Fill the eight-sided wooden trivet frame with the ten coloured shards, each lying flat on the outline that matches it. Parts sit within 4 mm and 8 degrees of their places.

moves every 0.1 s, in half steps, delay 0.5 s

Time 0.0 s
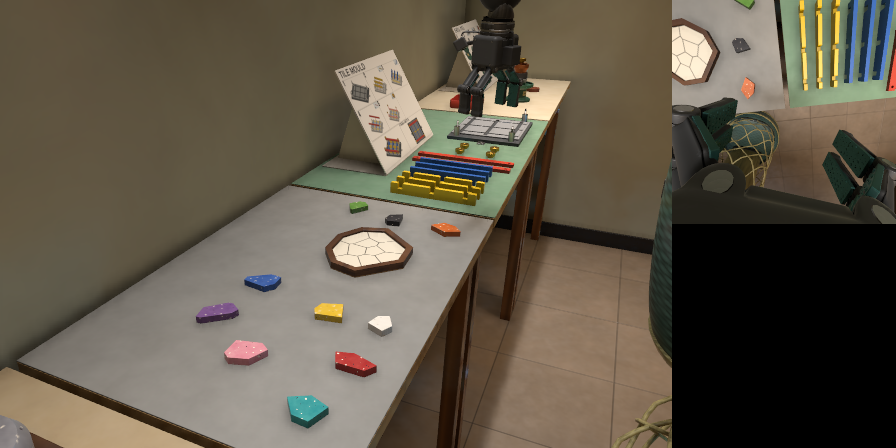C525 R576570539501600500576500566112e671439526

hold
B500500504
B500500515
B500500530
R494500498 B500500544
B500500556
B500500564
R499500497 B500500569
B500500572
B500500570
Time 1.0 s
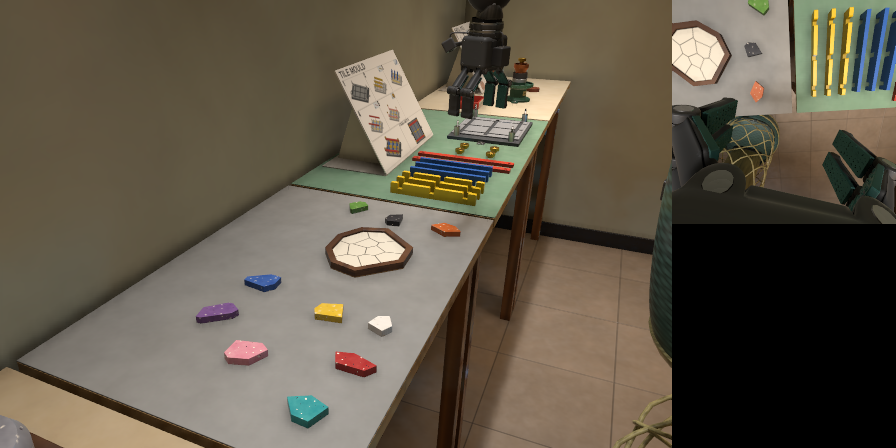C525 R567570534500600500571500570112e666439527

B500500565
B500500557
B500500546
R502498501 B500500533
B500500518
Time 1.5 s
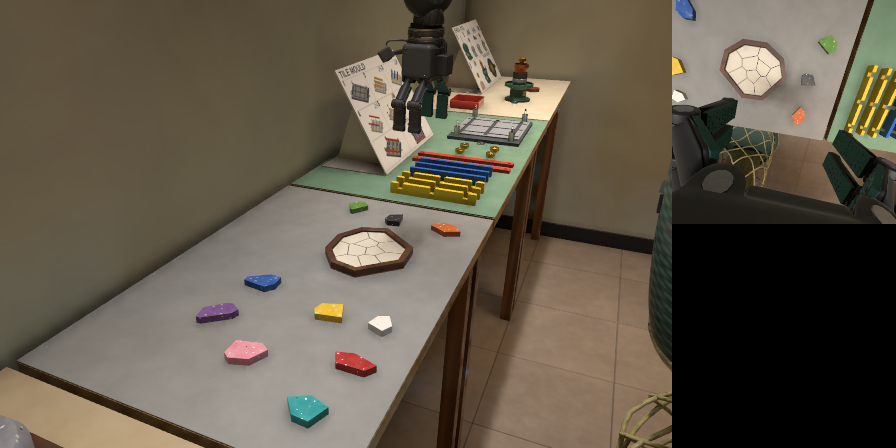C525 R535570509501600500551500586112e633439528

R503500503
R503500503
hold
hold
hold
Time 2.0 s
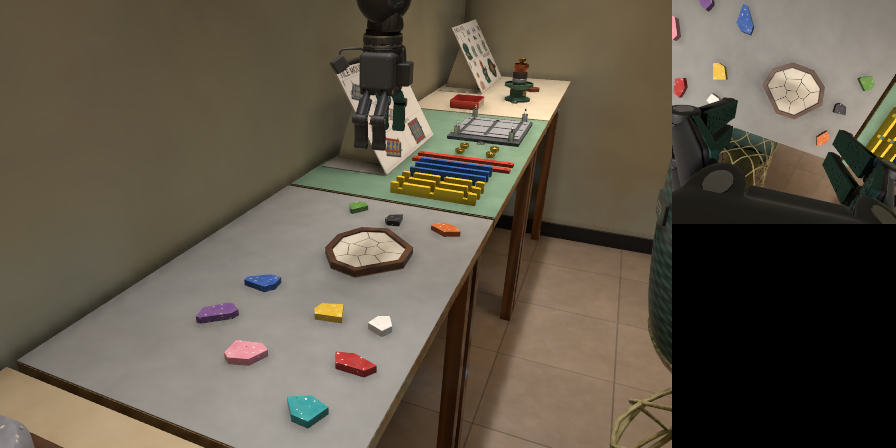C525 R516570487501600500535500594112e607439522

R500504487500502500500
R499510470500504500460
R496520444500510500460
R497530422500514500460e452488441
R496542405500518500468e440490425
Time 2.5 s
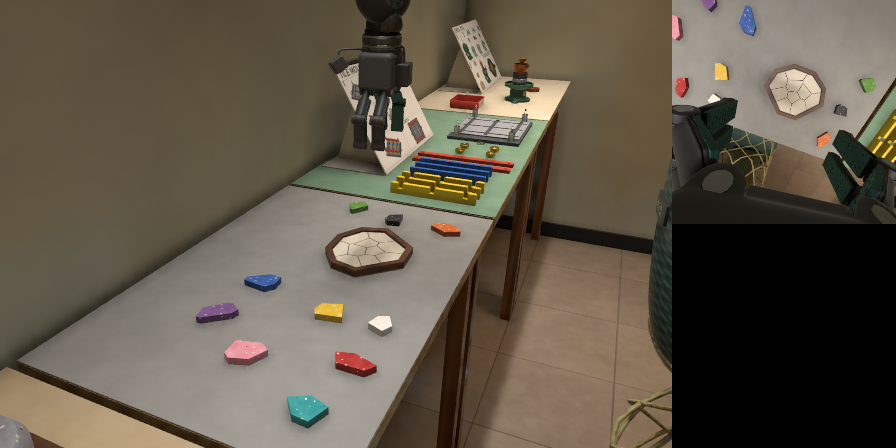C525 R517570488501600500535500594112e607439522

R496550400500520500500e431492411
R496556398500522500500e429496404
R496560400499522502500e428504402
R496568406499522502500e426512401
R496574413497522501500
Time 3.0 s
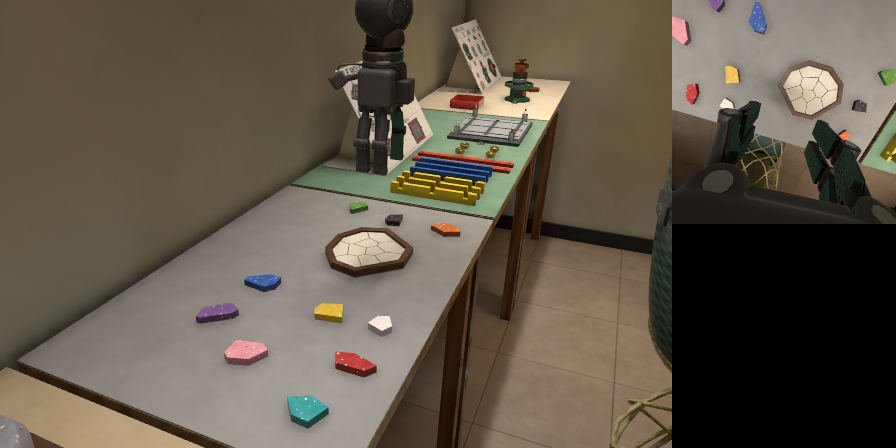C525 R516575474501600500543500590065e600437513

R497586424497522501500
R497592436499522502500
R497586457499520502500
R498572474499516502500
R499550491
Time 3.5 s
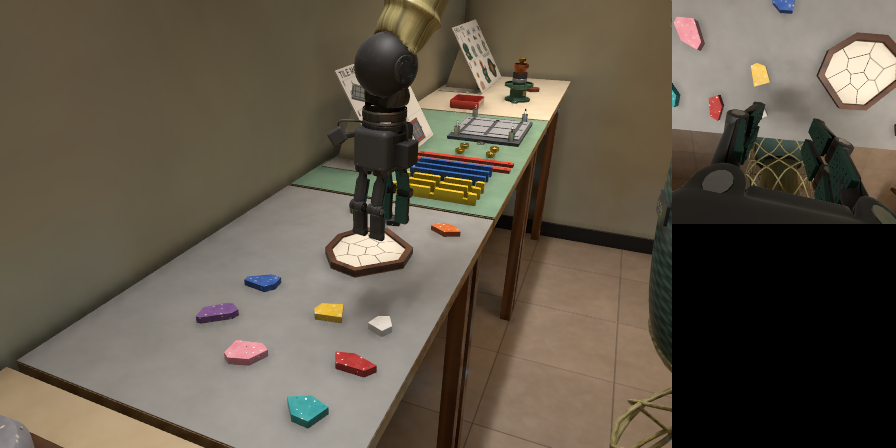C525 R516593447501600501561499579060e580437486

R501528498499504502500e481520494
R501512498e492508506
Re497502501
hold
R500498500
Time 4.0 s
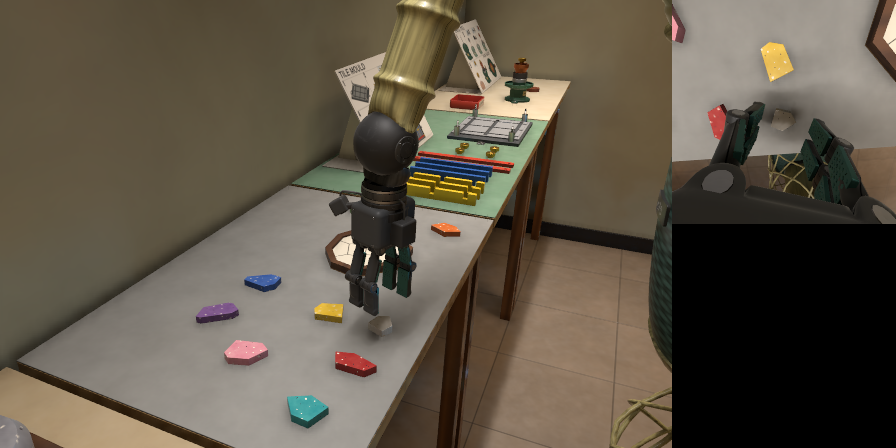C525 R515615434501600501574499567060e561447461

hold
hold
R500502500500500500496
R503506499
R503510499
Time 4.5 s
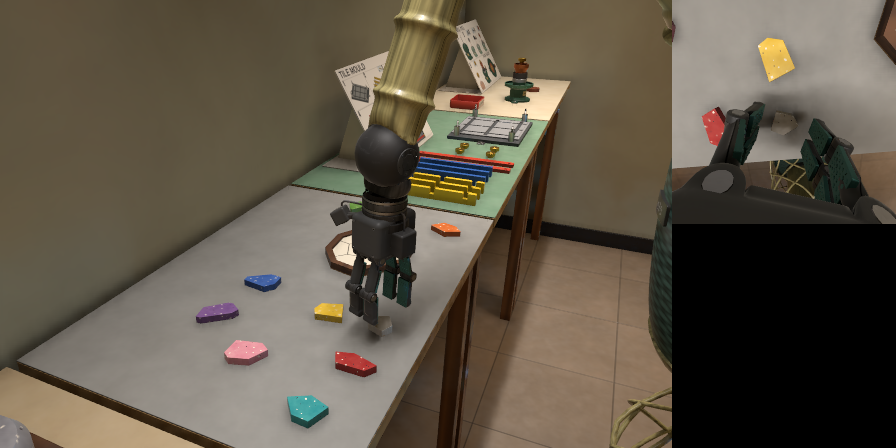C525 R515618434500600500575500567060e559450460

R503512499499498497500
R503512499
R501510498
R503510497
R503510497
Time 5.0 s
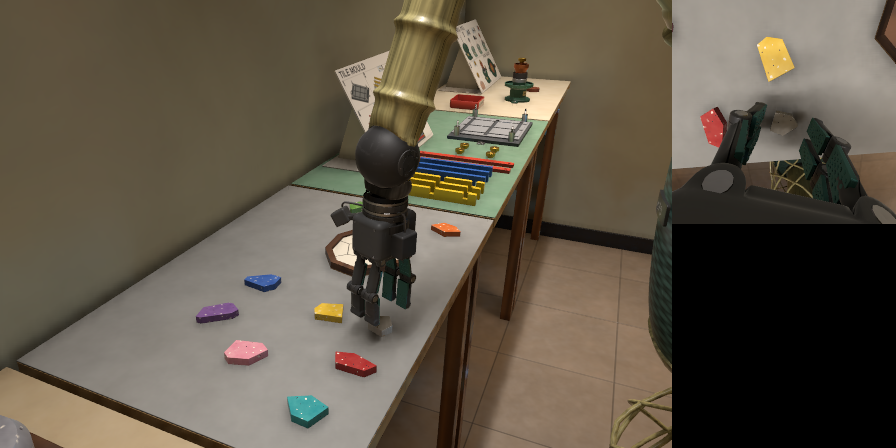C525 R515618434500600500575500567056e558450460

R503512499
R500512500
R500510500
R500508500
R500508500
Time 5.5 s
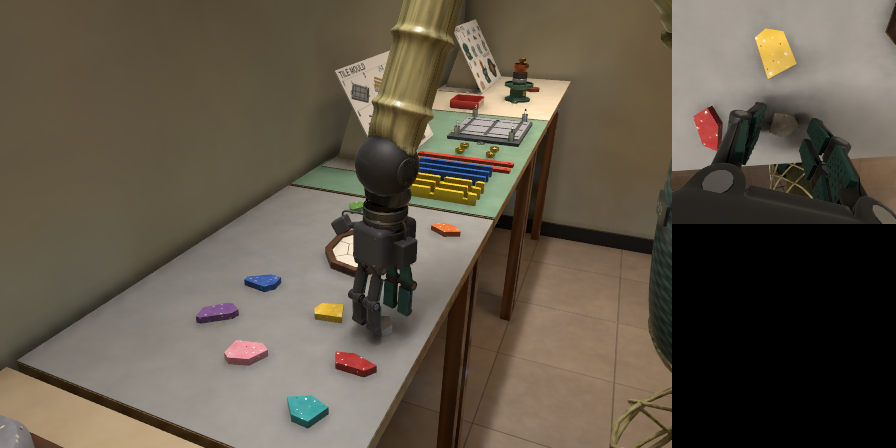C525 R516621433501600500574500567056e556452460

R499508502
R500508500
R500508500
R500506500
R500506500
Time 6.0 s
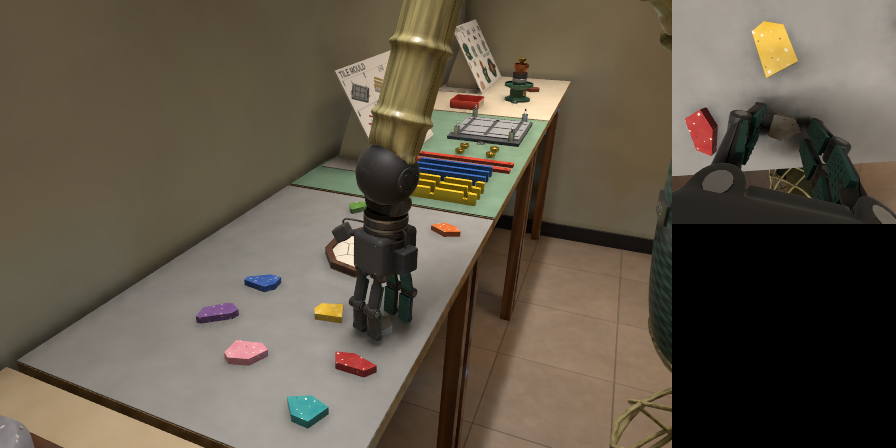C525 R516624433501600500574499567056e554454458

R500500500
hold
hold
hold
hold
hold
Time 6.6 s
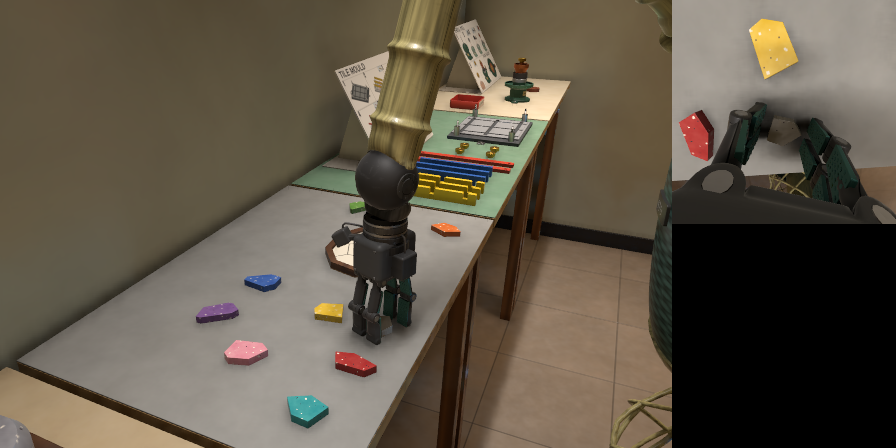C525 R516626433501600500574500567056e553456457

R501492496500500500491
R501486496500500500490
R503488499500500500483
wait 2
R498498499500498500500
R500492500500494500500
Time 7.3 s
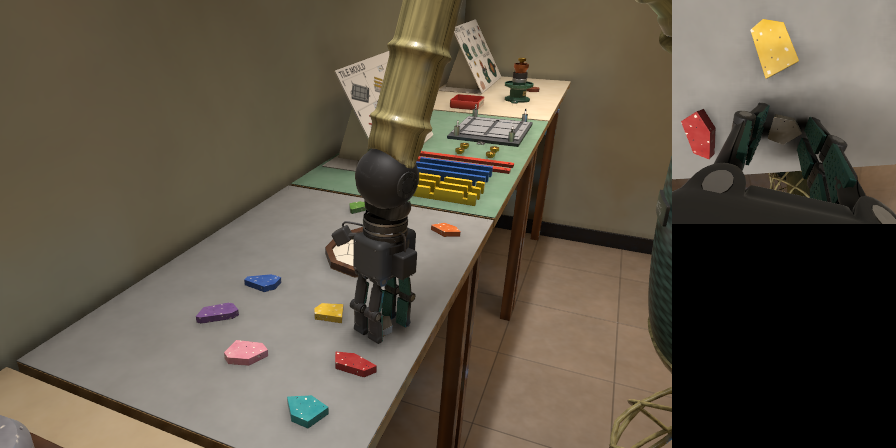C525 R516625433501600500574500567046e554455458

R499486504499486502500
R500476513500472500500
R501468523500456500500
R501470538500442500500
R500474546500432500500e519500600
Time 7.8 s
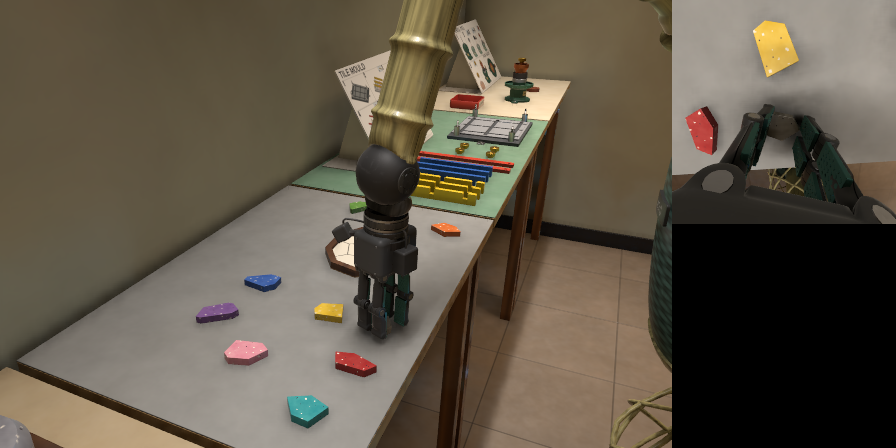C525 R516624433501600500573499568037e554454458

R499478550501430498500e520508611
R498482552501430498500e521514607
R498486554500430500500e523518606
R500488554500430500500e524522604
R500490554500428500500e526528603
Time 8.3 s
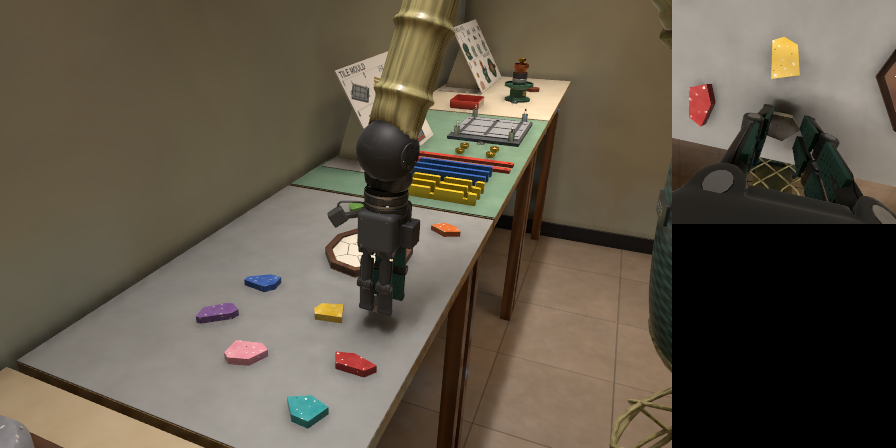C525 R516617440500600500541500591037e559451470

R498492554502428501500e528530597
R498496554502430501500
R497496556500430500500
R499496556500430500500
R499498556500428500500e536538578
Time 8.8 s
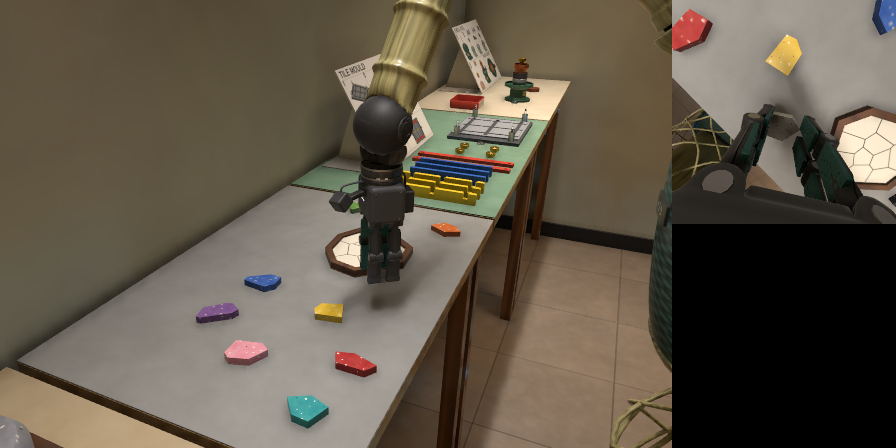C525 R515612455501600499475501597037e565455501

R498500554500428500500e535540576
R498502554500430500500e533540567
R497504556502430501500e533538561
R497506556502428501500
R498510554500428500500
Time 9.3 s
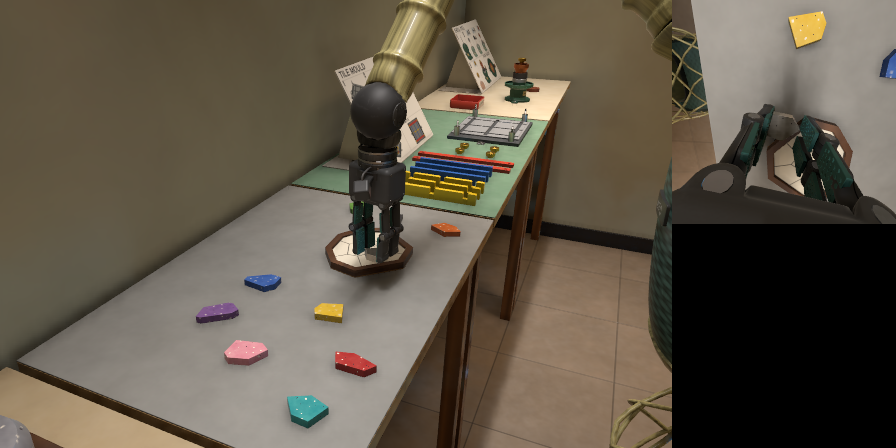C525 R515611471501600500419501559037e574464526

R499514550500430500500
R499518542500440500500e522536538
R499520531500454500500e514532529
R499516516502470501500e505520516
R499510504502486501500e500510506
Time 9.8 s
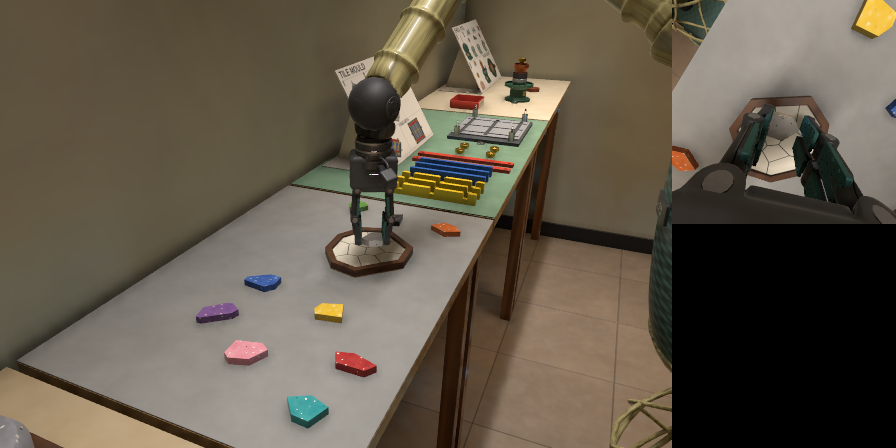C525 R514612486501600500400501495037e583475545

R501504498500494500500e499502502
hold
R500500500
hold
hold
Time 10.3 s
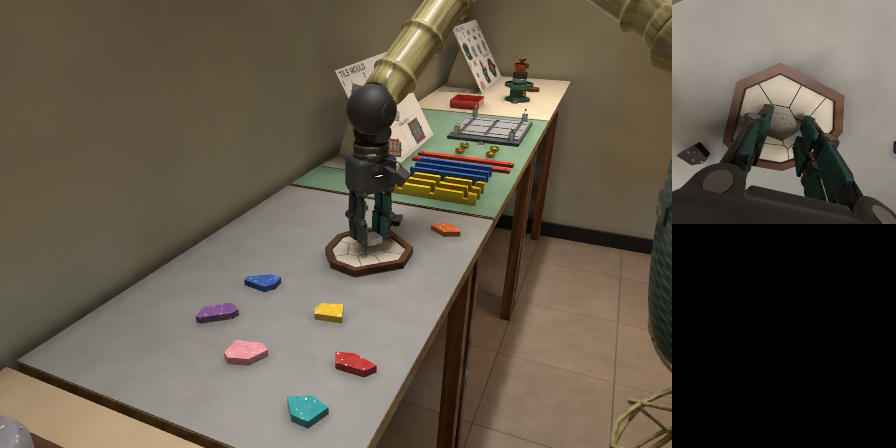C525 R514617495501600500412501452037e588484554

R504502499500502500500
R508504500
R506504500501502503500
R503504499
R501504498
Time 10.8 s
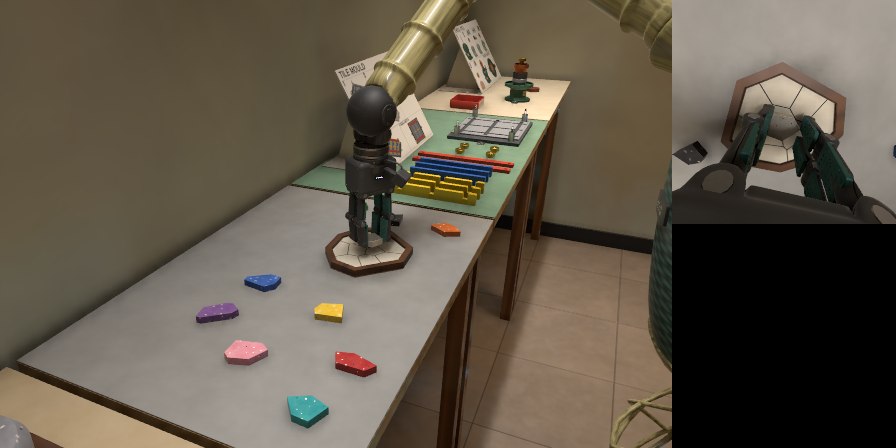C525 R514617495501600500413501451037e588484554

R500506500
R500508500
R500510500
R500508500
R500506500
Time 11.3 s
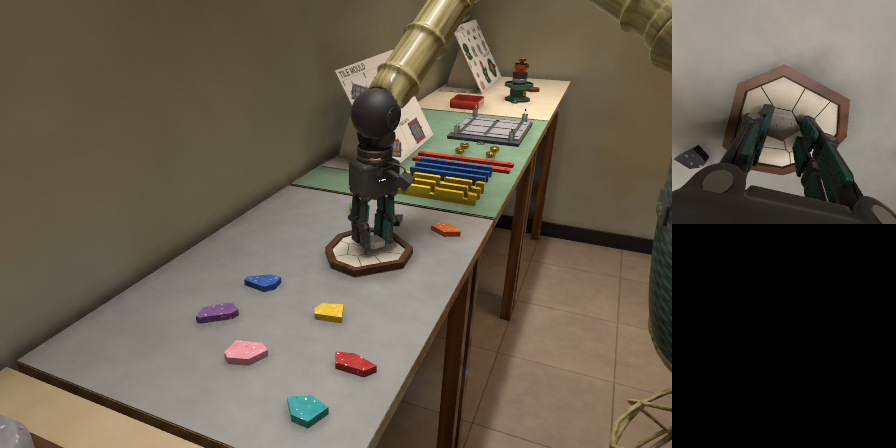C525 R515618495500600501412500453037e588484554

R500504500
hold
R501500498
R501500498
hold
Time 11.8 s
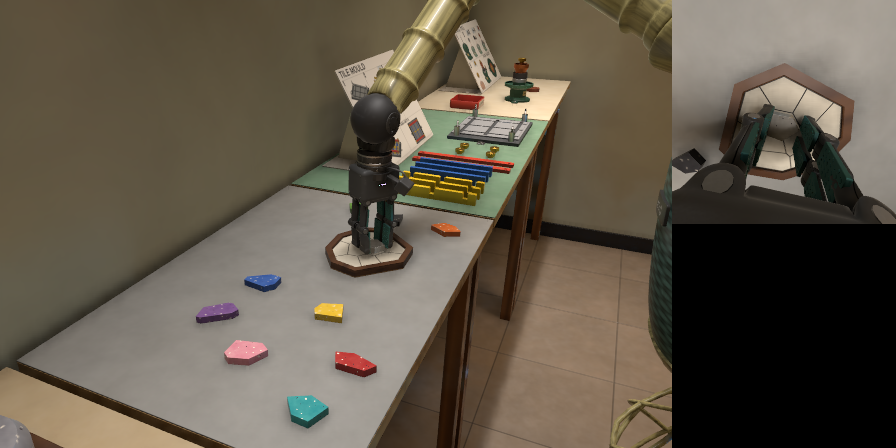C525 R515621495500600500412500453037e587485554

hold
R500500500500500500510
R500500500500500500508
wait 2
R501496498
R501486498
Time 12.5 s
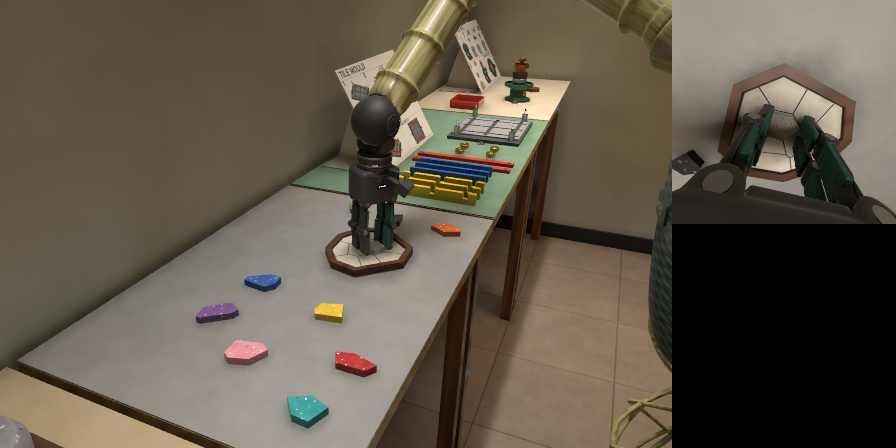C525 R515621495500600500412500453037e587485554

R499476497
R498472493500496500500
R495472477501488498513e499494496
R485472449501478498500e478494483
R476472423500468500500e458490466
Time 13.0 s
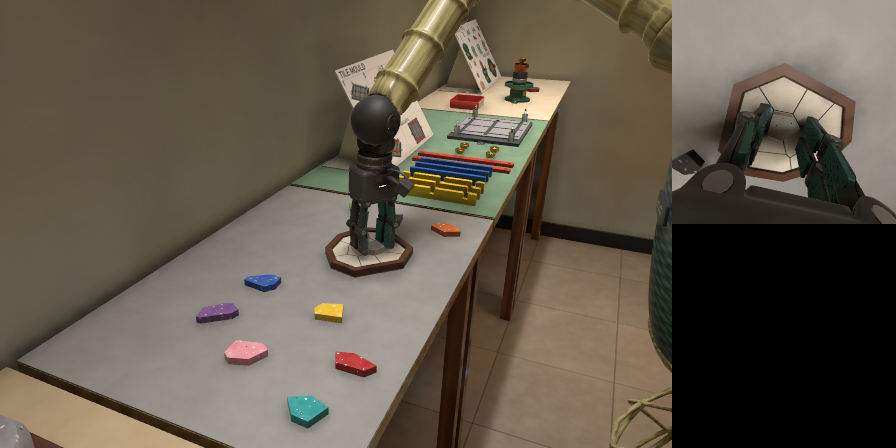C525 R515621495500600500412500453045e587485554

R471480405500460500500e443492455
R470490396500458500500e433500447
R468498394498456499500e428508442
R469504392498454499500e426514441
R469512392500454500500e425520439
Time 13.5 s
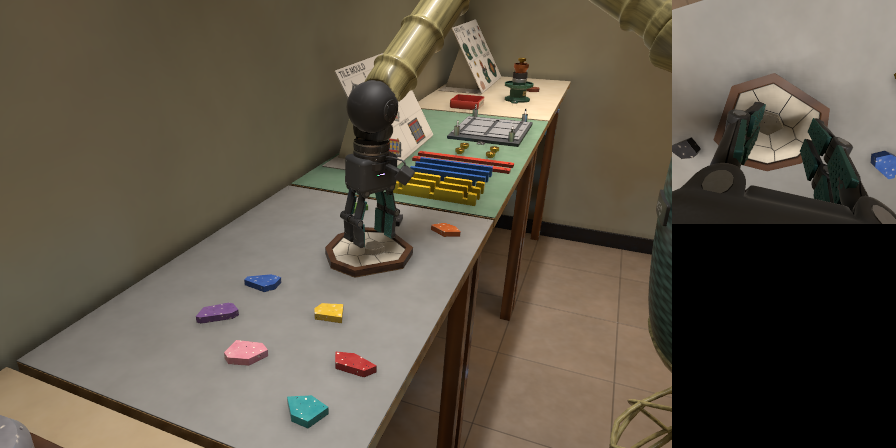C525 R513613488500600500419500442058e586482552

R470520401500458500500e429526440
R475528419498464499500
R482528444497474501500
R490524472497484501500
R497516489
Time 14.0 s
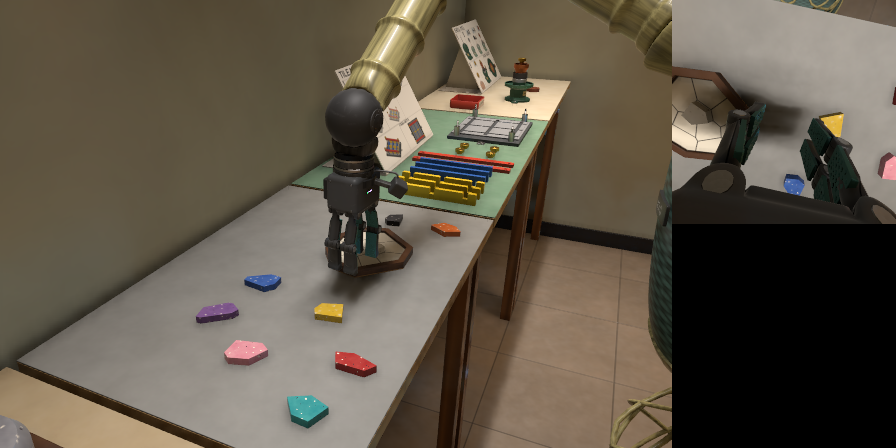C525 R504612459501600501449501414058e568483537

R501508498
hold
hold
R500508500
R497516501501498503492
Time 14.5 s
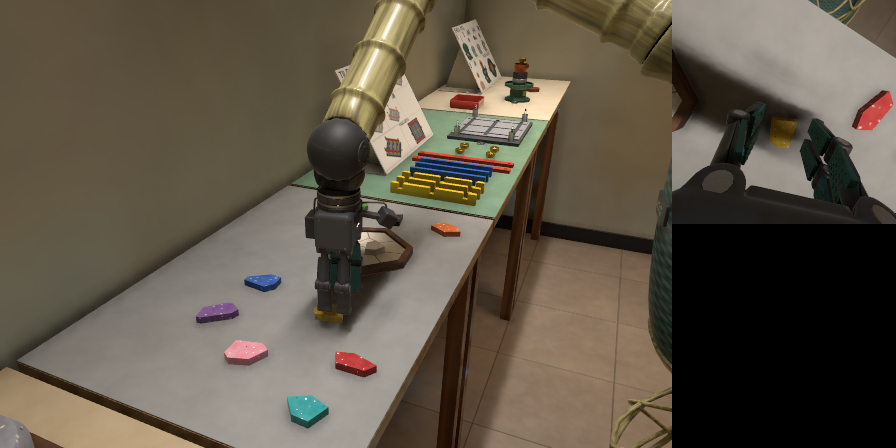C525 R499619442501600500473500404058e553490524

R497520501
R500518500500500500487
R501512498
R500506500500500500486
hold
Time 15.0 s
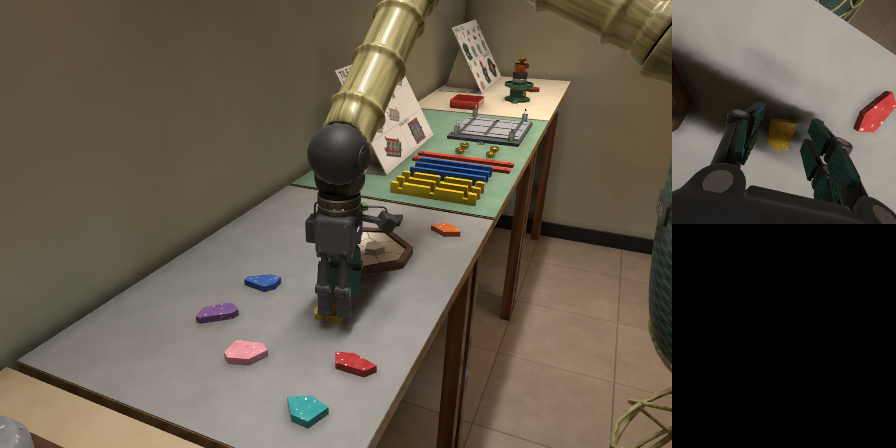C525 R499621442500600500474500404058e552490523

hold
hold
R500498500
R499490502500506500500e505498506
R503478505500514500500e512490510
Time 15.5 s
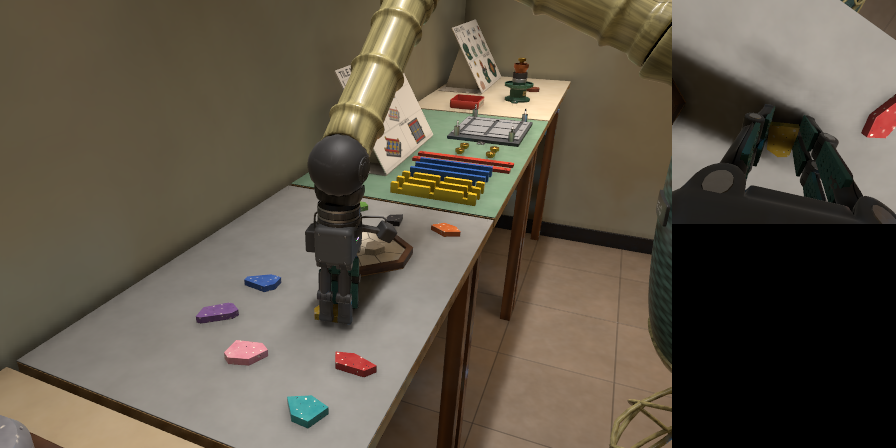C525 R499624442500600500474500404036e551492523

R508462521500526500500e528474519
R515452540500540500500e544460528
R523456560500554500500e555458538
R529466574500562500500e560460542
R531478581501564498500e562466543
R530486585501564498500e561472540
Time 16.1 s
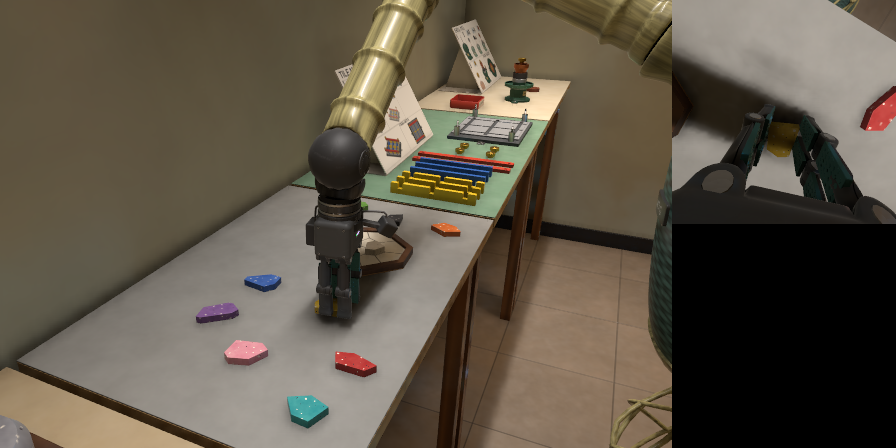C525 R499621444500600500466500406036e552491524

R530498585501566498500e557478539
R529506580501564498500e550484535
R525518567502554501500e534492525
R518524550502542501500e519498514
R510522528501526498500
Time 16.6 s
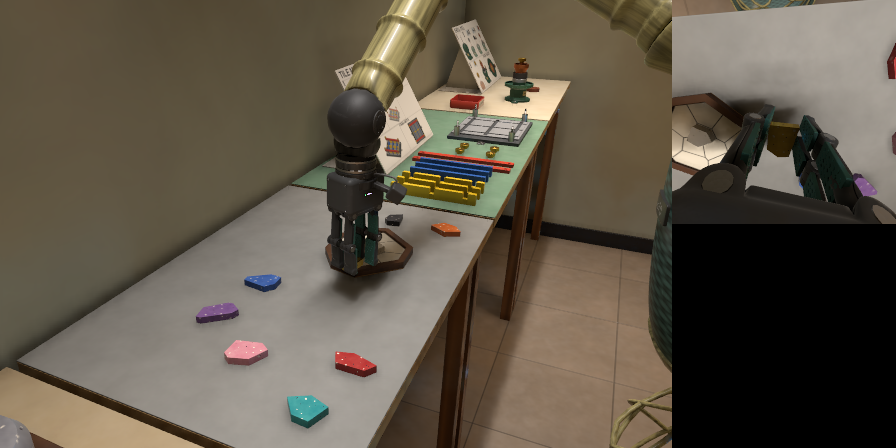C525 R507611465500600500419500442036e571479537

R503518509501514498500
R501510503
hold
hold
hold
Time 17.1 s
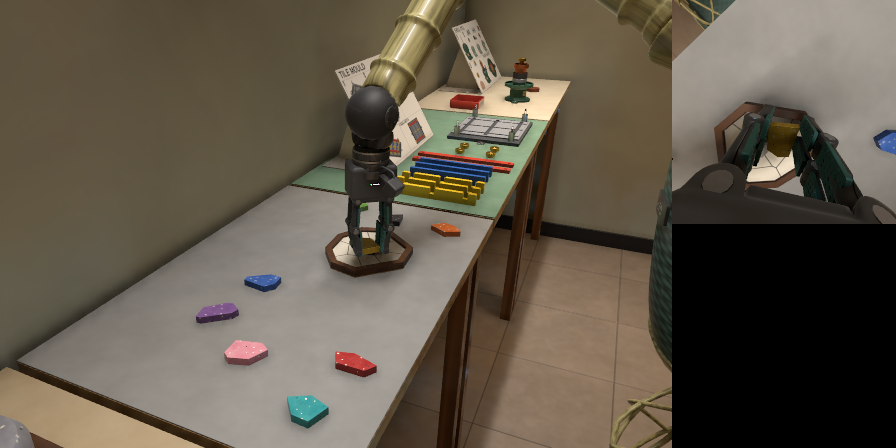C525 R513615481500600500402500482036e579477543

hold
R499500497
R499504497499498502500
R501506498
R500506500
R500504500
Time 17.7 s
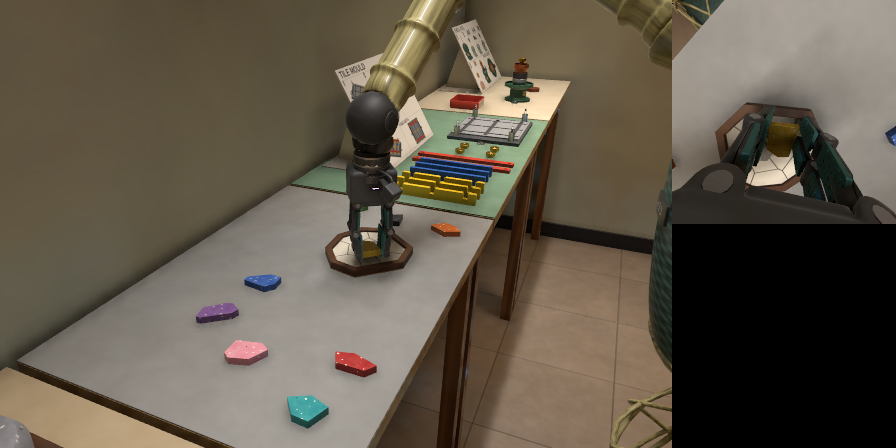C525 R513617482501600500401501486036e578478543

R501506498
R501508498
R500510500
R502508501
R506506500
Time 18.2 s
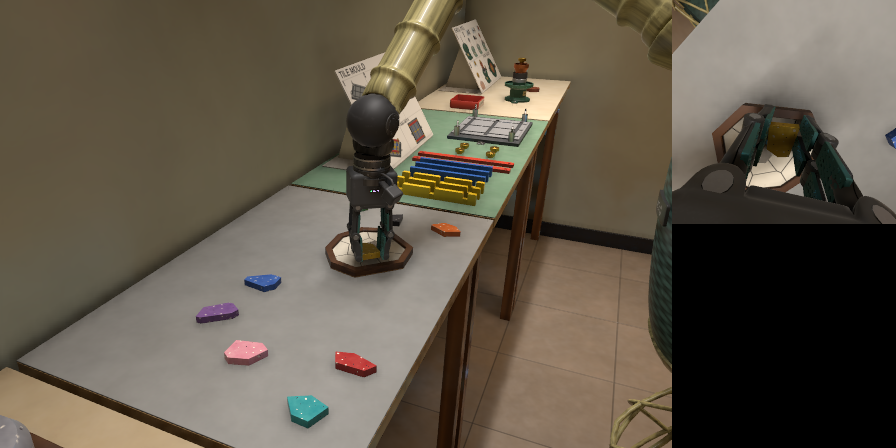C525 R513618481500600500401500485036e578478543

R507504498
R503504499
hold
hold
hold
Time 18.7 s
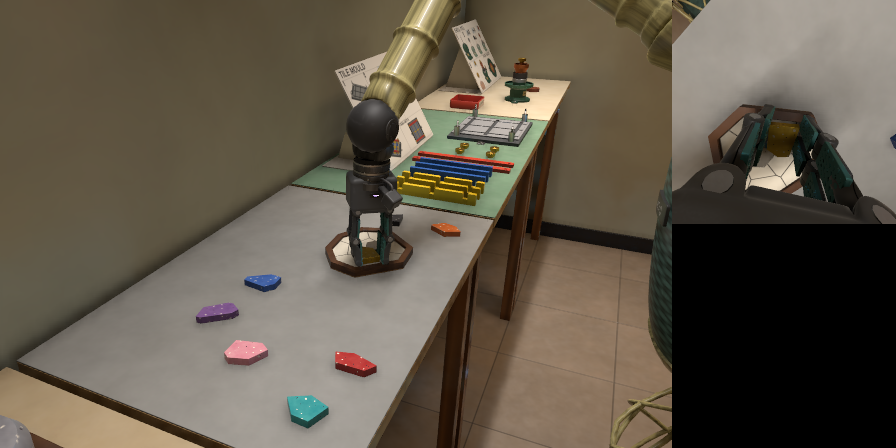C525 R513620481500600500401500485036e577479542

R501500498502500501510
R501500498502500501508
hold
hold
R500498500
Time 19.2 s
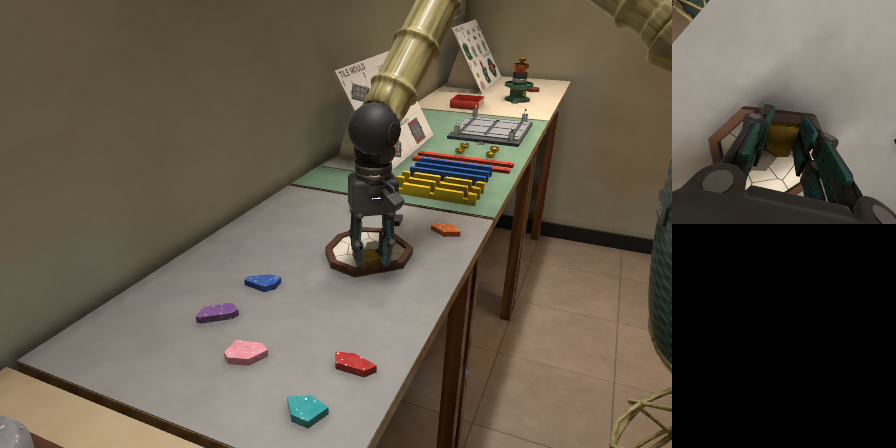C525 R514621481500600500401500485036e576479542

R500488500
R501480498
R499476491500502500500
R495476482500506500530e501492496
R487474456501512498500
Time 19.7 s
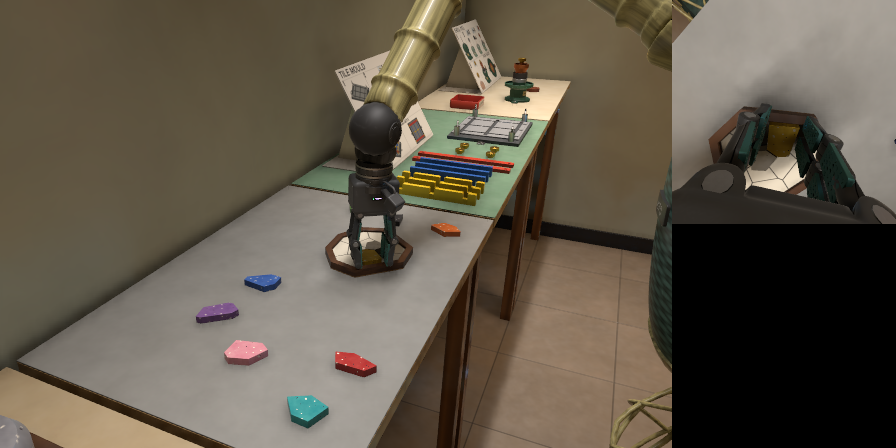C525 R514621481500600501401500485044e576479541

R479474426499520497500
R473478406500526500500e449478429
R470484394500530500500e442480419
R469490392500532500500e440484412
R469494392500532500500e441488408
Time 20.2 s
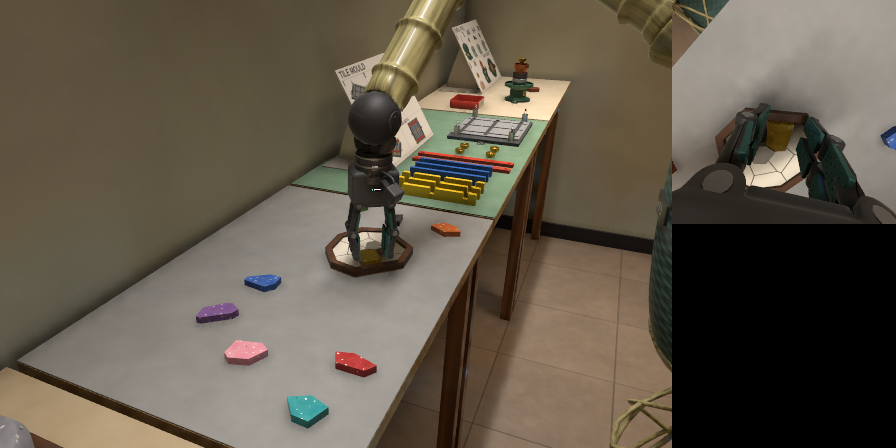C525 R513615476500600500400500490067e576475539

R470498390499532502500e445492407
R467498391499532502500
R467500391497530501500
R469504392498530499500
R469508392500532500500e457508403
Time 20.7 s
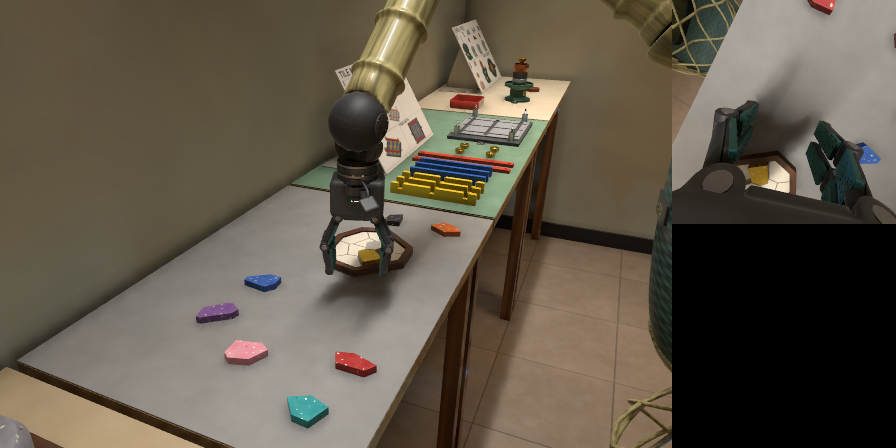C525 R506611451501600501401501515074e563471521

R469510392499532502500e461512404
R471512392499530502500e465516403
R472516397499530502500
R475522413497526501500
R480524431497520501500
